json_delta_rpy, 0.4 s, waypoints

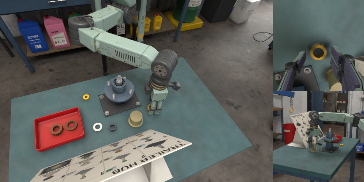R 764 76 43, 0 0 -100, 100 -2 0, 56. Base. Camera 1107 -88 642, -57 14 -81, 15 99 7

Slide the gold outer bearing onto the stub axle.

{"arm": {"position": {"x": 0.1, "y": -0.2, "z": -16.2}, "rotation": {"roll": 0.0, "pitch": -0.1, "yaw": 0.0}}, "base": {"forward": -0.2, "left": 0.1, "turn_left": 0.0}}
